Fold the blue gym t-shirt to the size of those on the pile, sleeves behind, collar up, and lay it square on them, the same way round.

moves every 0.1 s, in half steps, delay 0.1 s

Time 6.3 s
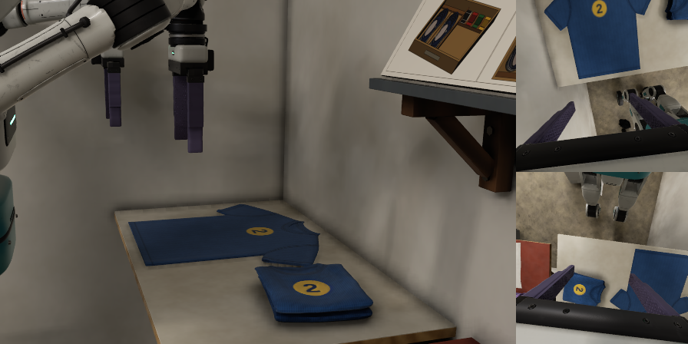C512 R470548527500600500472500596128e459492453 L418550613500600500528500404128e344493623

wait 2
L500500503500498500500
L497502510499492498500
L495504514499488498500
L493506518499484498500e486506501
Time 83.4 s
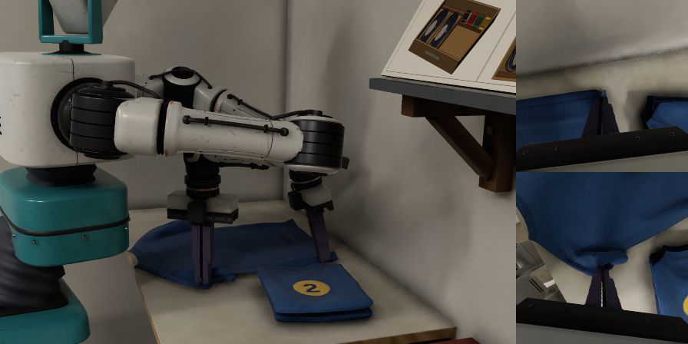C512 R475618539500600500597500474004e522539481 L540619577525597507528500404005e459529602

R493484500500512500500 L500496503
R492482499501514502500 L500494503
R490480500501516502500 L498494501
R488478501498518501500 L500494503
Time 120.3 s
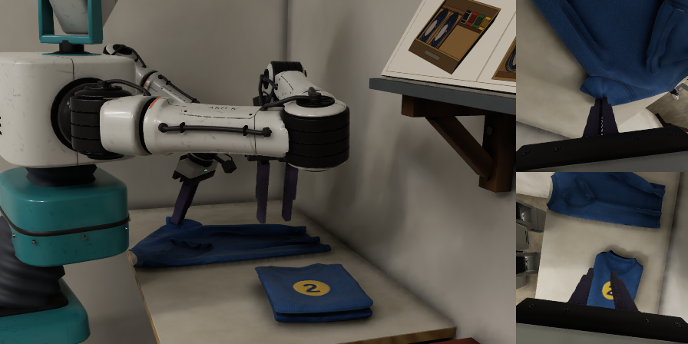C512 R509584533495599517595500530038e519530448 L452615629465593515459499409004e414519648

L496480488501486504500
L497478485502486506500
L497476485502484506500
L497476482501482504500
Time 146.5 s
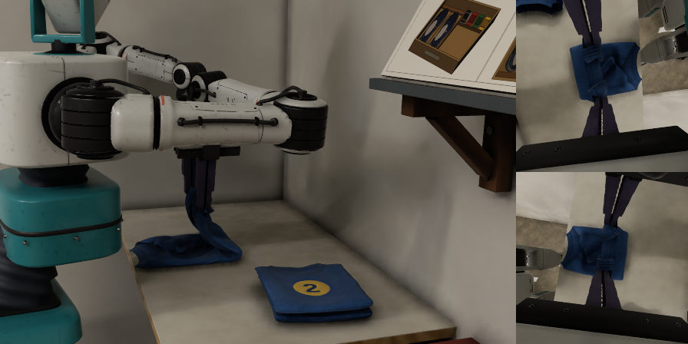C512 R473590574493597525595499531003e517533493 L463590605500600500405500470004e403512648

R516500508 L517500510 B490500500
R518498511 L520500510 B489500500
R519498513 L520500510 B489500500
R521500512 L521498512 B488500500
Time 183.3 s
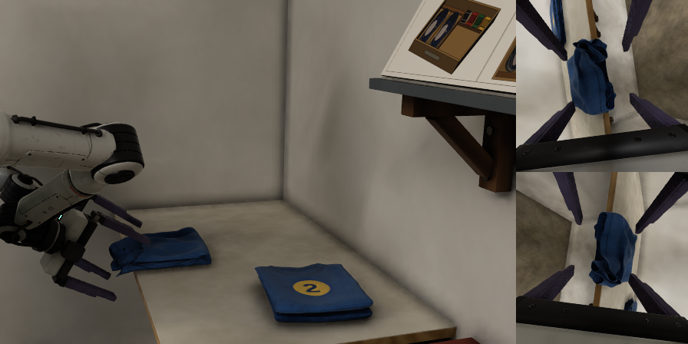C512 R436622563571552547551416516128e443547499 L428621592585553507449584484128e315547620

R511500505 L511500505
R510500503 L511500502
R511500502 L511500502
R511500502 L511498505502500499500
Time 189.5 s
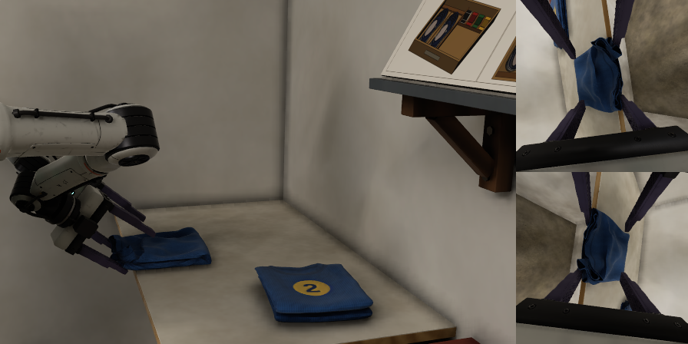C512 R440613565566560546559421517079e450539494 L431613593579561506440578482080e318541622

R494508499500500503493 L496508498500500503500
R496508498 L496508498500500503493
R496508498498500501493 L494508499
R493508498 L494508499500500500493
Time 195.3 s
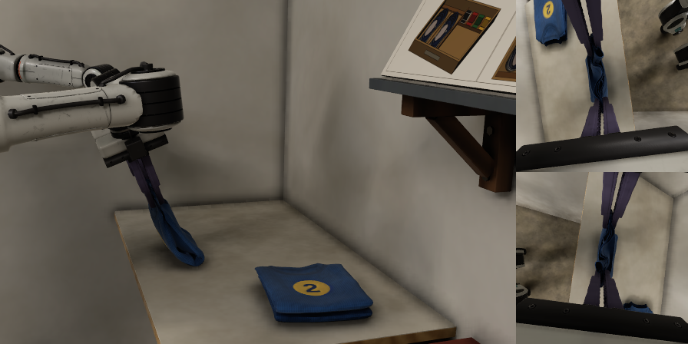C512 R450586567524592532590467528007e462523477 L441586596537593493410534472007e343519623

R524468505493498515500 L521468505495498516500
R522468503493500515500 L520468503496500515500
R517470503495500514500 L517470503495500514500
R516470501495498514500 L514470499494498512500
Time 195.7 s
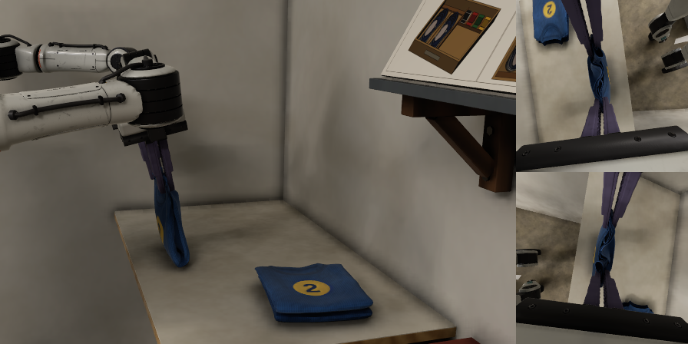C512 R455578568513595527593479530007e462521476 L446579597526596489407521470007e354515620

R516472501495498511500 L510472497495496511500
R516474498496496508500 L510474497496496508500
R515476497495496506500 L512474496496494508500
R514476495495496506500 L511476495496494508500
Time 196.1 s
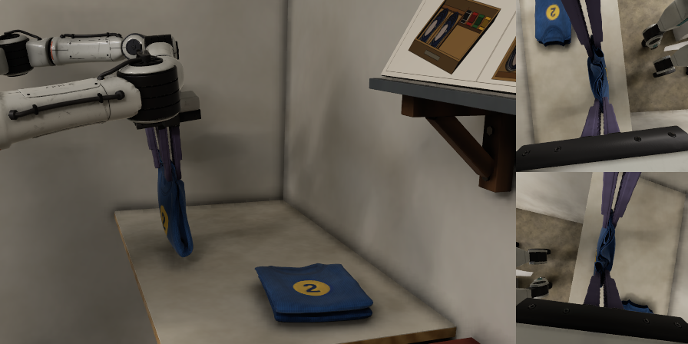C512 R458572568504597524594487533007e461520478 L449572596519597485407513467007e361513616

R514476492495496506500 L510478493498496507500
R512478493496496505500 L508478491496496505500e518484487
R510480493496496505500 L507480490496496505500
R511482492496496505500 L506482488496496505500
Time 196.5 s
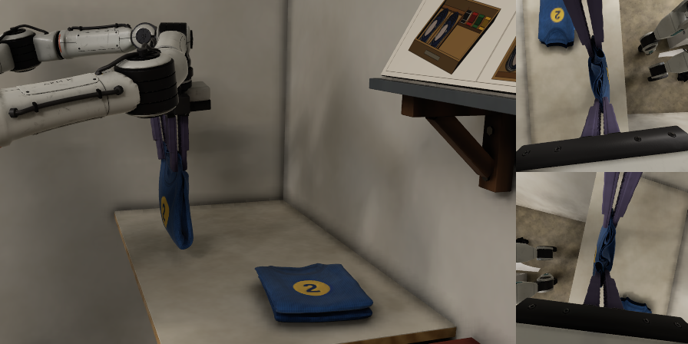C512 R461567567499598521593493536007e460517479 L451567594515597483407507463007e366510613

R510484490496496505500 L507482490496496505500
R508484491496498505500 L506484491496498505500
R508484491498498504500 L503486490498498504500
R507486492498498504500 L503488490498496504500
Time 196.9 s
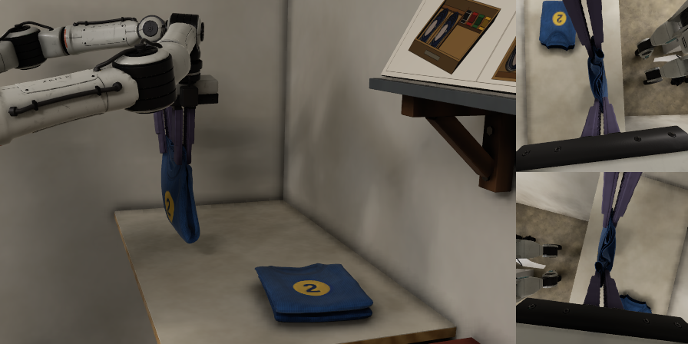C512 R463564565495598519592497539007e459516480 L452564592511597481408503461007e370508611

R507488492498498504500 L503488490498496504500
R504490495498498504500 L502490493498498504500
L502494496
hold
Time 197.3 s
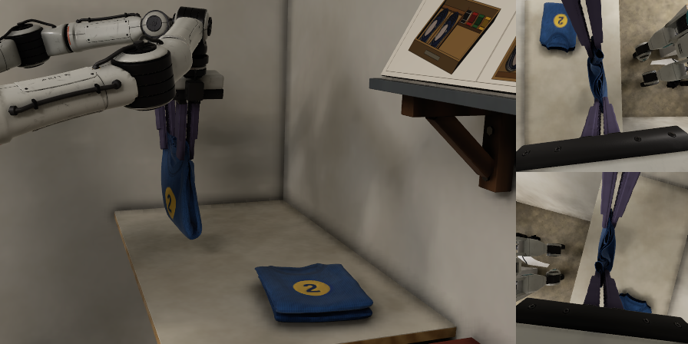C512 R465561563492598517592500540007e459515480 L453561590509597480409500459007e372507609

R500500500
hold
hold
hold
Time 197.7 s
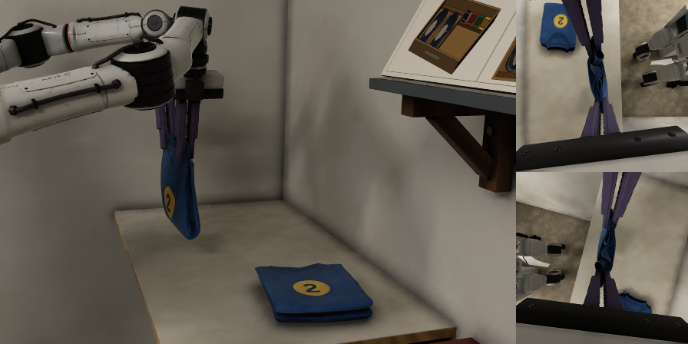C512 R465561563492598517592500540007e459515480 L453561590509597480409500459007e373507609

hold
hold
hold
R504500492498496501500 L498500491498496501500
R507500485498492501500 L500500483498492501500
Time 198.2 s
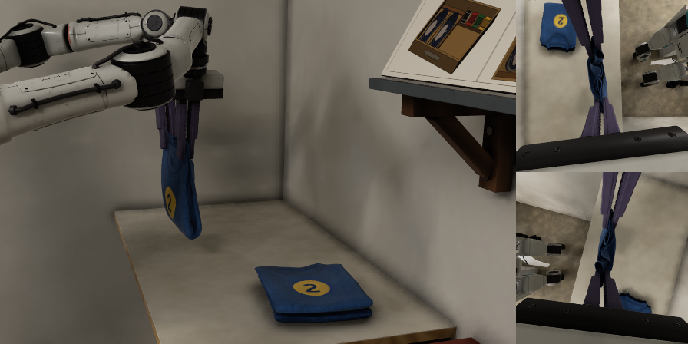C512 R465561563492598517592500540007e459515480 L453561590509597480409500459007e373507609

R509500481498490501500 L501498477498492501500
R510498480497490502500 L499498476497492502500
R512498479497490502500 L500498473496490501500
R512500479498488501500 L499498471496488501500
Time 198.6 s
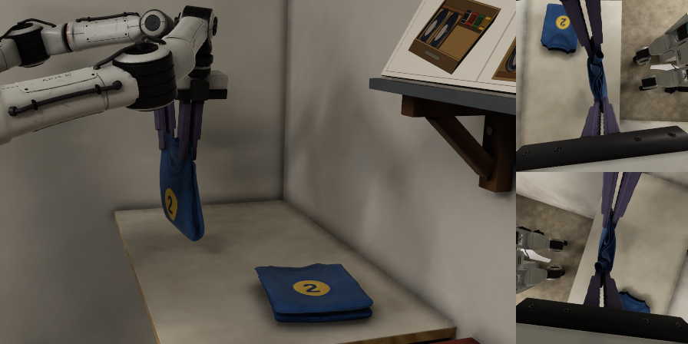C512 R466561560490598515589502546007e459515479 L453561586509597479411498454007e373507609

R511500477497488502500 L499498468497488502500
R513498473496488501500 L501498467497488502500e501488494
R514498472496486501500 L500500466496486501500
R513498471497484502500 L500498463496486501500
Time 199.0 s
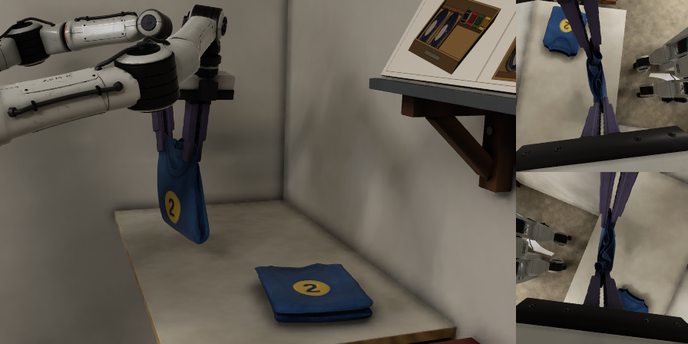C512 R469561555488599512584504554007e461515476 L453561579510597477416496446007e373506608

R512500472497484502500 L500498460497484502500
R513500471497484502500 L499498458497484502500
R515500467496484501500 L501500457496484501500
R515498467496484501500 L501500457494484502500
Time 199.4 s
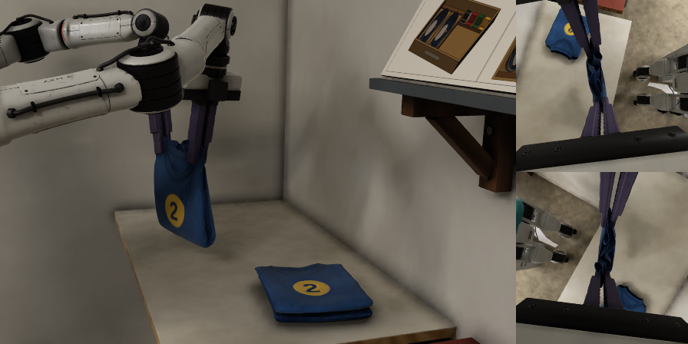C512 R472561548485599508577507564007e462515474 L453561570512596476423494436007e373504607

R514498465495482504500 L501498454495482504500
R514498465495482504500e503492488 L500498453497482502500e505486489
R514500465494482502500e503484483 L502498452496482501500e503484488
R513498463496480501500e503482483 L501498450494482502500
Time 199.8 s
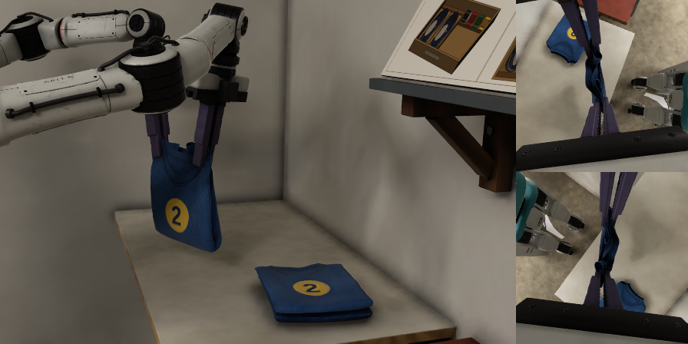C512 R475560541482598503568510573007e463515470 L453560560514596475432491427007e374503606

R513498463495480504500e500484480 L502500449494480502500
R514500462495480504500e501482484 L504500448494480502500
R514498462495480504500e499482486 L501498447494480502500
R512500462494480502500e500490483 L501498447494480502500
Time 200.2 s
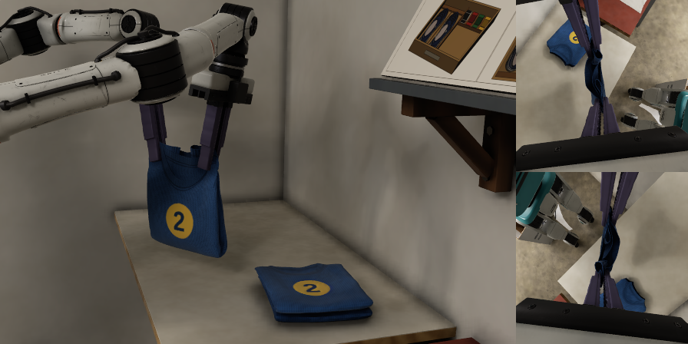C512 R478560532481598497556514582007e464511467 L454560549517595473444487418007e376500603

R512500462496480501500e503490483 L503500446494480502500
R512498462494478502500e498484484 L503500446494480502500
R512498462494478502500e497480490 L501500444494480502500
R510500463493480500500e496480488 L504498445493480500500
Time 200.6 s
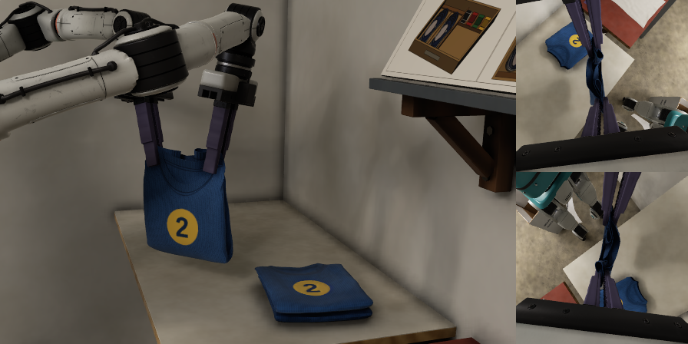C512 R481560524480598490542518589007e464508463 L454560537519594472458482411007e379497599

R510500463492480499500e495480486 L504498445493480498500
R510500463492478499500e495478489 L504500445493480498500
R510500463492478499500e493478488 L504500445492478499500
R510500463492480499500e494480485 L504498445492480499500
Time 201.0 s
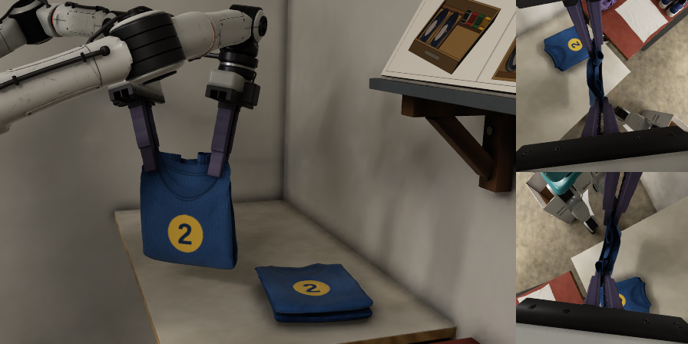C512 R483560515483597482527522594007e463503460 L455560524524593471472478406006e382493593

R508498464493480498500e497484482 L505498446492480499500
R507500465493480498500e497484482 L505500446492480499500
R507500465492482499500e495482486 L505500446492482499500
R508500467492482499500e496486488 L505500449493482498500
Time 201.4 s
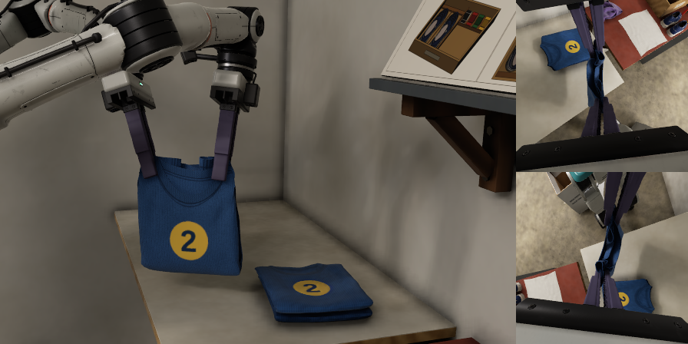C512 R485560507488596474513527595007e462499456 L456560512530591470487473405006e385489587

R508500470493482500500e498492487 L505500452493482498500
R506500468493482500500 L505500452493482498500
R506500471493482498500 L506500454492482499500
R504500472493484498500 L504500455493484500500
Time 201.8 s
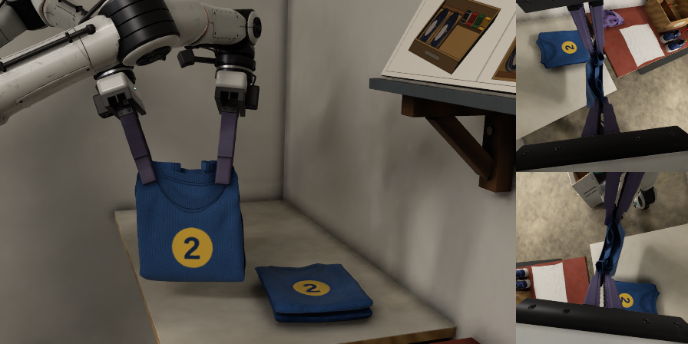C512 R487560500492594468500532595007e462497453 L457560501535589470500468405006e387485579

R505500474494484499500 L504500458494484499500
R504502475494484499500 L505500459494484499500
R502500476494486499500 L506500461494486499500
R503500478494486499500 L506500464494488499500
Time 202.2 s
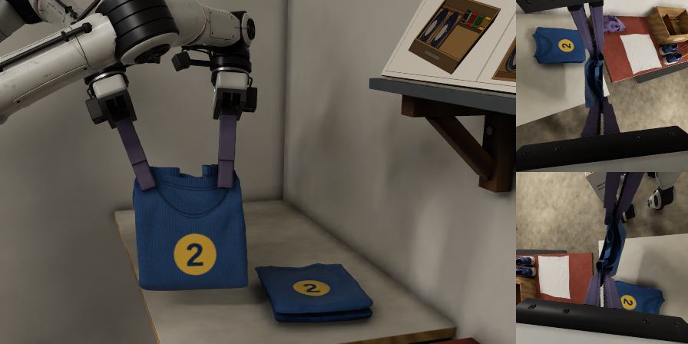C512 R488561494498593463488536592007e462496449 L458560491539587471512464408006e389483570

R502500479494488499500 L502500466496488498500
R501500482496488501500 L504500468496488498500
R501500482496490501500 L503500470494490499500
R503502483496490498500 L503502470494490499500e498488467
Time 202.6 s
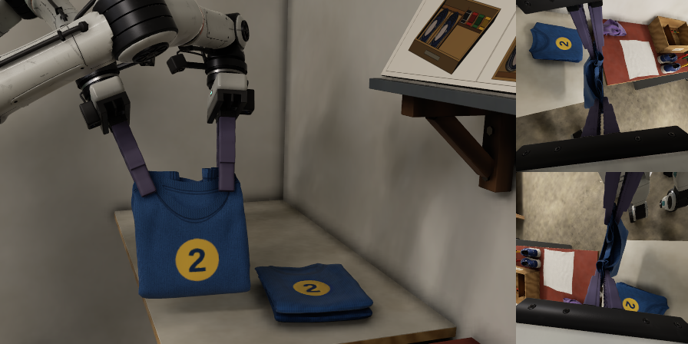C512 R488561490502591460480540589007e462496446 L459561484543586472520461410006e390480562

R502500486496490498500 L504500475496490498500e494486465
R501500487497492500500 L502500479497492500500
R500500493 L501500487497496500500
hold
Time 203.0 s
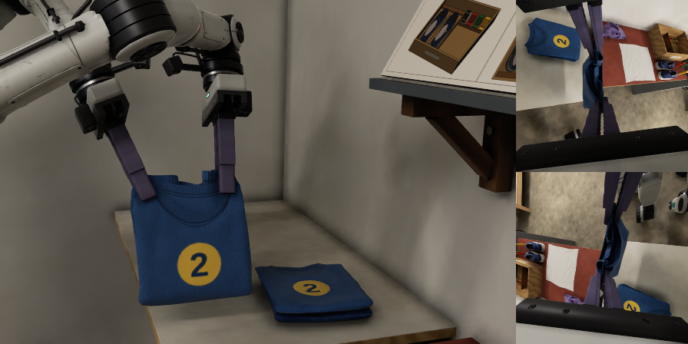C512 R489561486506590457474542587007e462495444 L460561478545585472526458413006e390479555

hold
hold
Le511514512
Le522530523
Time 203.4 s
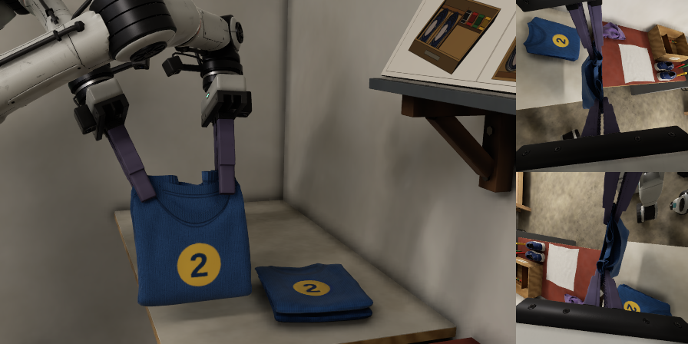C512 R489561486506590457474543587007e462495443 L460561477546584472526457413006e390478555

Le525538527
Le525540524
Le517528517
hold
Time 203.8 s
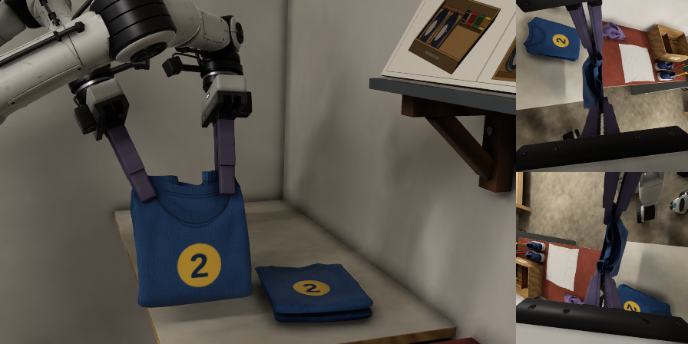C512 R489561486506590457474543587007e462495443 L460561477545585472526457413006e394486561

hold
hold
B505500499
B516500496
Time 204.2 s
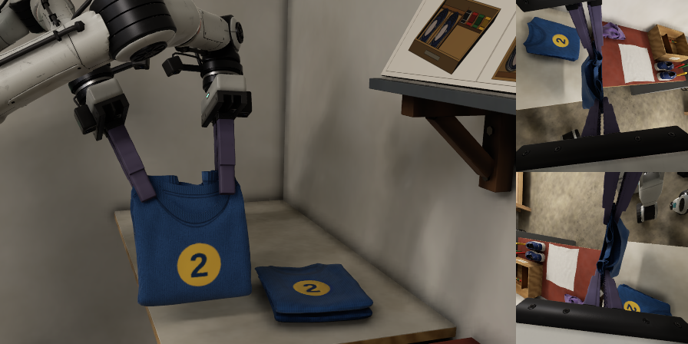C512 R489561486506590457474543587007e462495443 L460561477546584472526457413006e395487562

B529500492
B540500489
B550499486
B557499484
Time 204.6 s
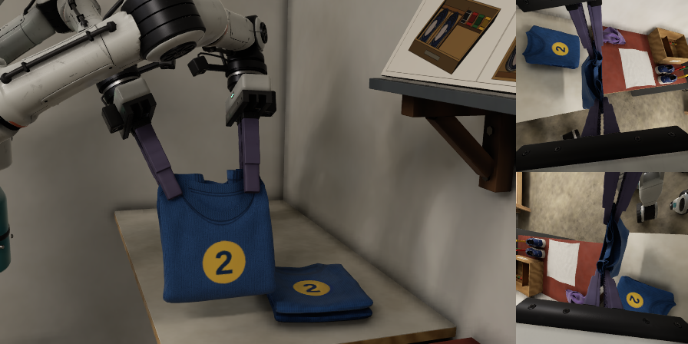C512 R501561489505590457476543587007e471495447 L472561482545584471524457413006e407487566

B560499483
B561499483
B560499484
B556499485
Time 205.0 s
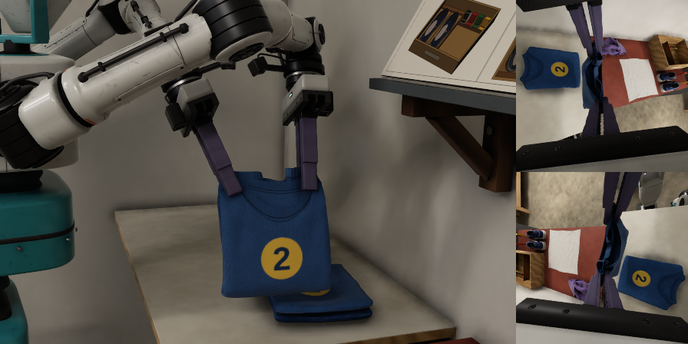C512 R524561494502590457481542588007e492495453 L495561488543584468519457412006e434487576

B548499487
B538500489
B527500492
B515500496
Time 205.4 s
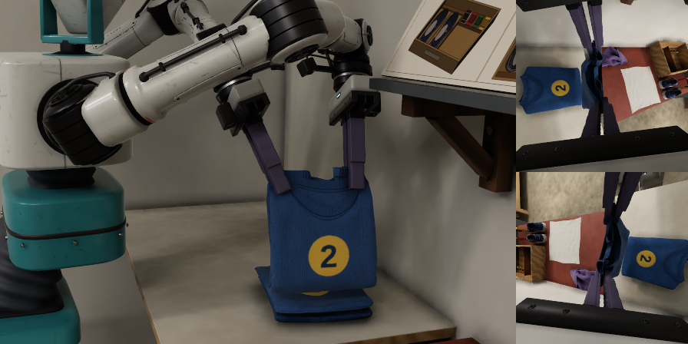C512 R542561497500590457484543589007e509495458 L513561492542585467516457411006e457487583

hold
hold
hold
hold
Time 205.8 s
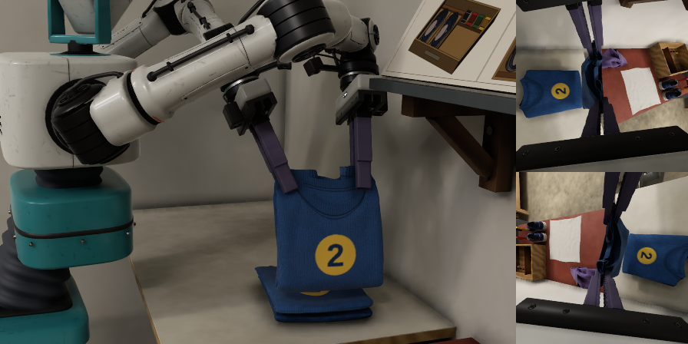C512 R544561498500590457484543589007e513495459 L514561493542584467515457411006e460487584

hold
hold
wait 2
R501506502 L501506502
R501510502498500501500 L501510502498500501500
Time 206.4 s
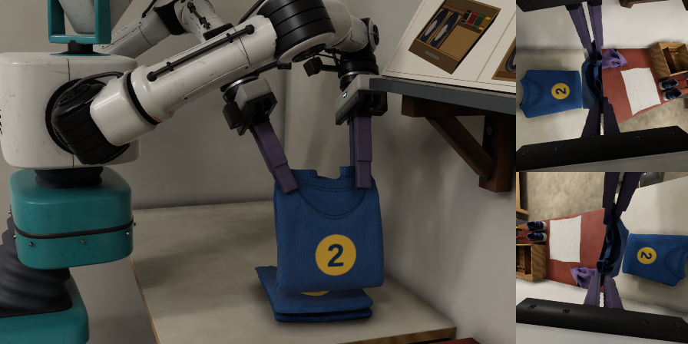C512 R544561498500590457484543589007e512495459 L514561493542584467515457411006e460487584

R501512502 L503512500
R501512502500500503500 L504512502500500503500
R502514503 L502514503
R502514503498500501500 L502514503500502503500
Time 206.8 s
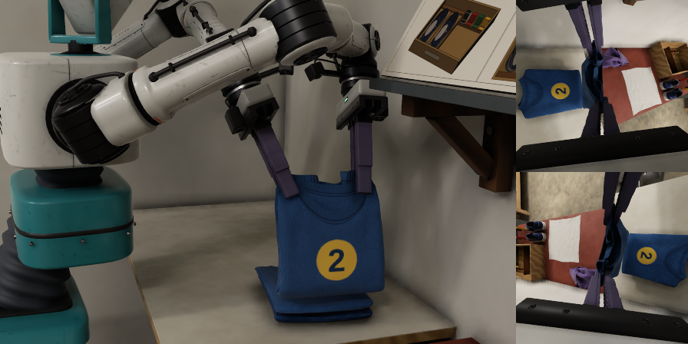C512 R544563498499590456484543589007e513497460 L515563493541585466516457411006e461489584

R502514506497502502500 L502512506498502504500
R500514507 L502512506
R500512507500500503500 L502512506497500502500
R499510508500500503500 L502510506498500504500
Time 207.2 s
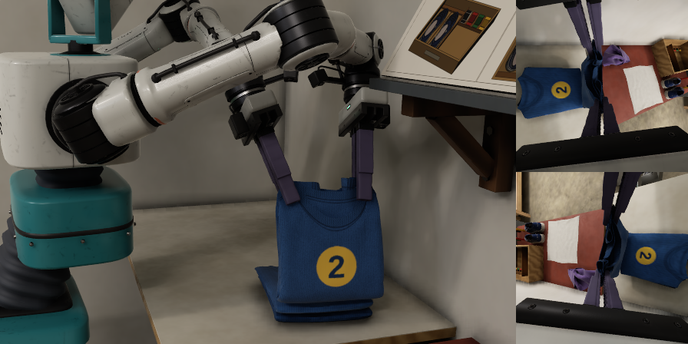C512 R545566500497589455484544589007e514498462 L516566494538585465516457411006e463491586

R499508513500500503500 L501508512
R499506516500500503500 L499506516500502503500
R497504520498502504500 L497506520500502503500
R497504522 L497504522498502504500
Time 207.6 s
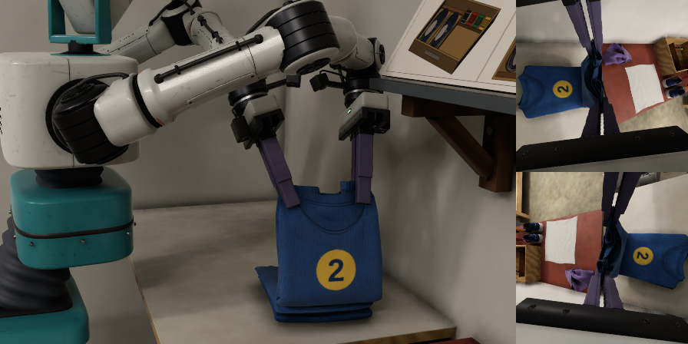C512 R545568502495589455483544588007e515500465 L516568497536586464516456412006e463493589

R497504527500502503500 L495504526499502506500
R494504529 L494504529
R494506529500500503500 L494506529500502503500
R494506529 L495508531498502504500e493502528
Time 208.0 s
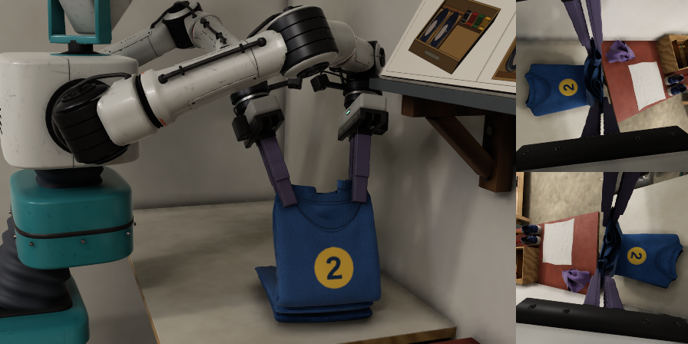C512 R544569508492589454484544588007e515502472 L515569502533587463517456412006e463495595

R495510531498500501500 L495510531e491502529
R497512530497500500500 L494510529498500501500
R495514531497500500500 L495514531497500500500
R495516531497500500500 L496516532497500500500
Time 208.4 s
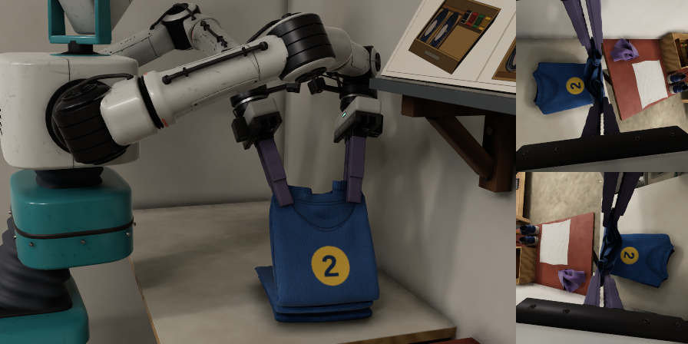C512 R543571514491588453483545588007e515504479 L513571509532587462517455412006e461496601

R495520531497500500500 L495518531497500500500
R495520531497500500500 L495520531497500500500
R495522531497500500500 L495522531497500500500
R497522530496500498500 L495524531497500500500
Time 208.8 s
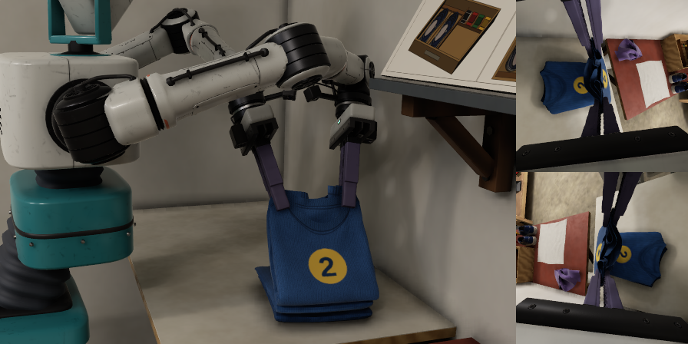C512 R541575521491587451484547587007e515507487 L513575516532586460516453413006e459498609

R497524527 L497522527497500500500
R497524527499500498500 L496524525497500500500e491508521
R497526527497500500500 L496526525497500500500
R497526527 L496526525496500501500
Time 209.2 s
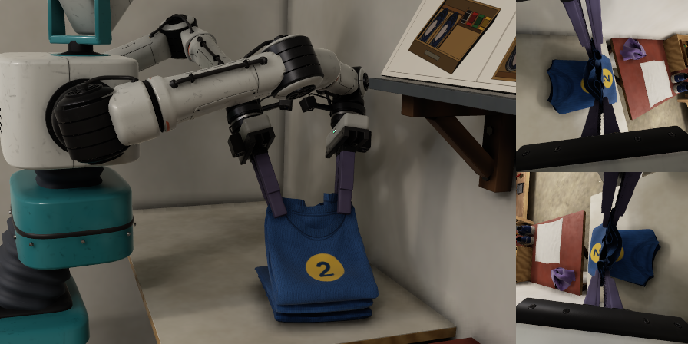C512 R541581527492586450484549586007e513512495 L512581522533585458516451414006e457501615

R498528524497500500500 L498528524
R498530521496500498500 L499530523497500500500
R499530518 L499530518497500500500
R499528518497498500500 L499528518497498500500
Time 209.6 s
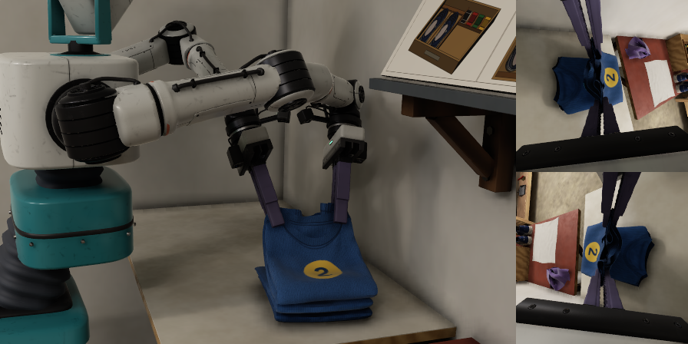C512 R540587533492585447485551584007e510518503 L511587527533583456516449415006e456505620

R499526516497498500500 L499528516
R499526513 L499526513497500500500
R501524512499500498500 L500524510e499510506
R500524510 L500522510
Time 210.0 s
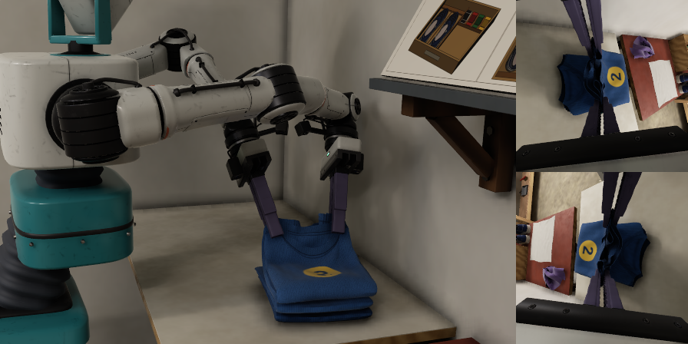C512 R540593536492584446484553584007e508524509 L511593531533582454516447417006e455509623

R500522507 L500520507
R500522507 L500522507
R502520506 L500520507
R500518507 L499518506
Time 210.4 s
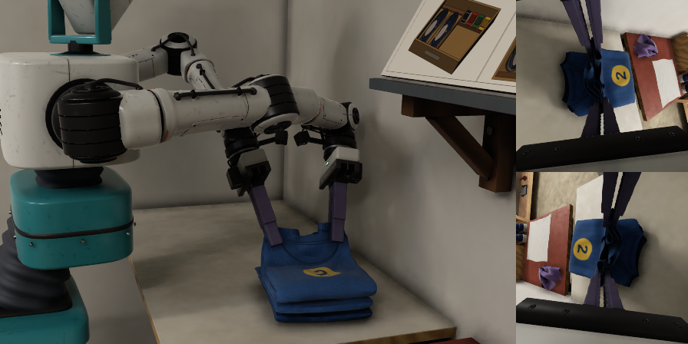C512 R540598538493583445485553583007e506528513 L511598533533582454516447417006e455511624

R499516506 L501518504
R500516503 L501516504
R502516503 L500516503
R501514504 L500514503
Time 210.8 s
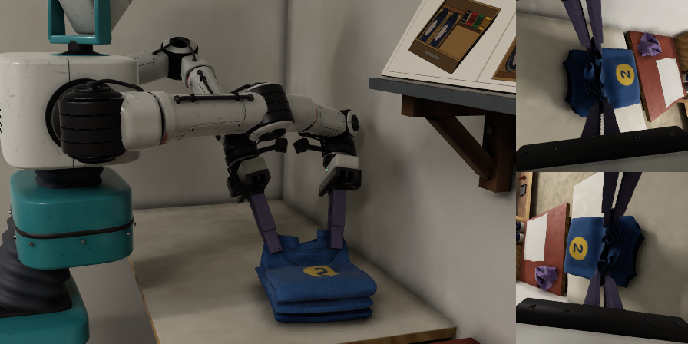C512 R540602539492583445484553583007e504532515 L511602534533582454516447417006e455514624

R500514503 L501512502
R500512500 L501510502
hold
L500502500
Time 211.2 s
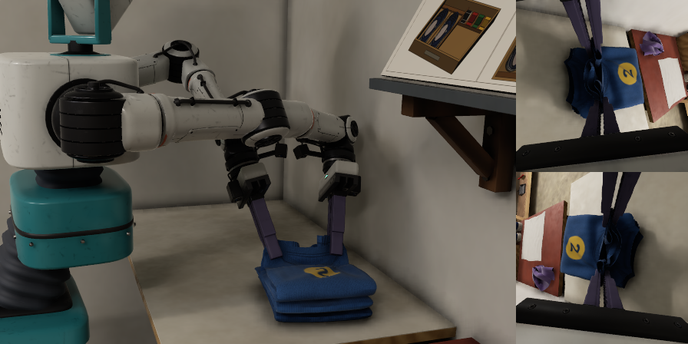C512 R540605540493583445484553583007e502534516 L511605534533582454516447417006e456516624

L500502500
hold
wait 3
R501502502503500500500 L501500502503500500500
R501504502507500502504 L500502503507500500505
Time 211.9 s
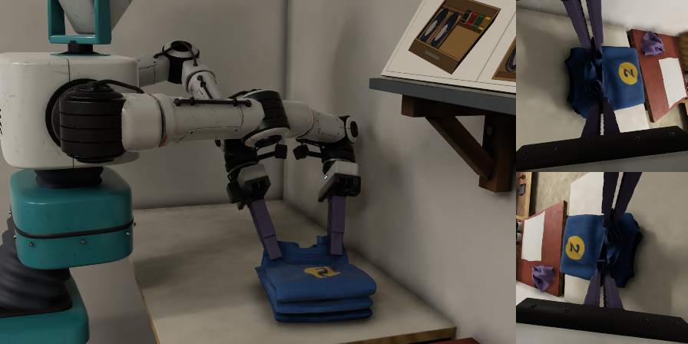C512 R540605540493583445484553583007e502534516 L511605534533582454516447417006e456516624

R501502502510500503500 L500502503508500501500
R501502504508500501509 L500502503508500501510
R499504506508500501500 L501502504508500501500
R499502506508500501506 L498502504508500501512
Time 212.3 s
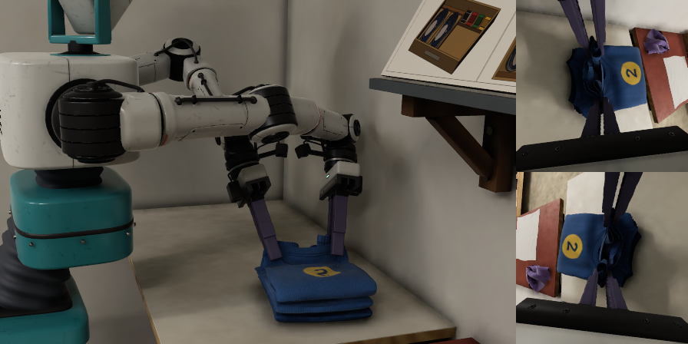C512 R540605540492586450484548586016e506532512 L511605535533585459516452414010e457514622

R501500504508502501500 L500500503508500501500
R499500506510500503506 L500500503508500501506e507484485
R499500506510500503500 L499500506508500501500
R499500506511500502505 L498500507511500502506
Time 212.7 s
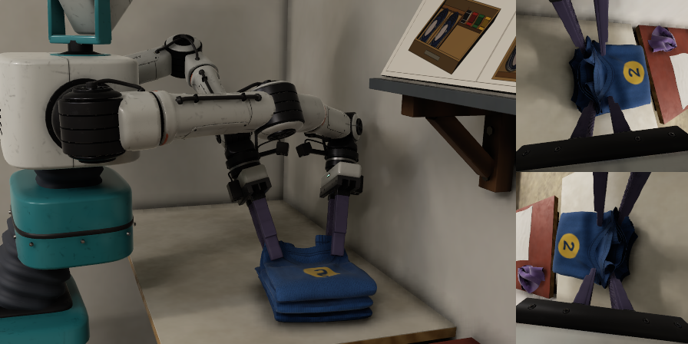C512 R540606542490589456483542589028e508529508 L511605536532588464516457411028e458511619

R499502506511500502500 L499502508512500503500
R498500507511500502506 L500500507511500502506
R499500508511500502500 L500498507511500502500
R499498508512500503506 L499498508511500502505
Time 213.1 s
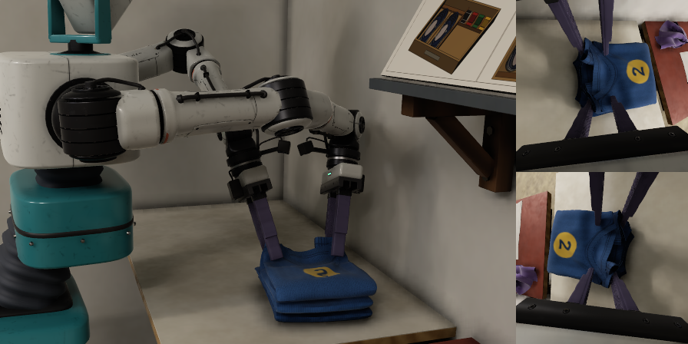C512 R540606543489592463483535592039e511527503 L510605537530591471517465408040e460509616

R497498510512500503500e509486481 L499500508511500502500
R499498508511500502505 L499500508510500503505
R499498508508500501500 L497498510510500503500
R499500508508502501505 L498498507508500501505
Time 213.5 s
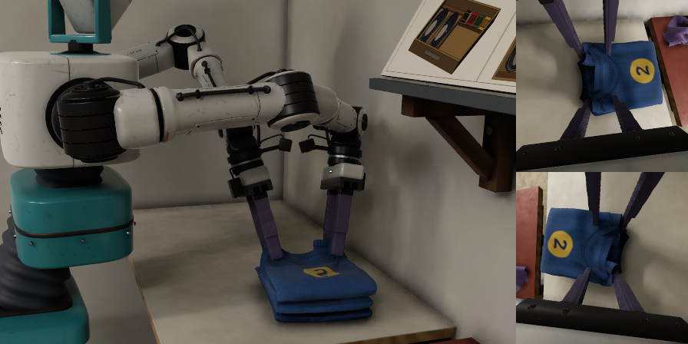C512 R539605545488595472482526595050e514525499 L510605539529593479518473405050e461507613

R499500508508500501500 L499500508508500501500
R499498508507500502505 L499500508508500501505
R499498508507500502500 L499498508508500501500
R499500508508500501505 L499498508507500502505
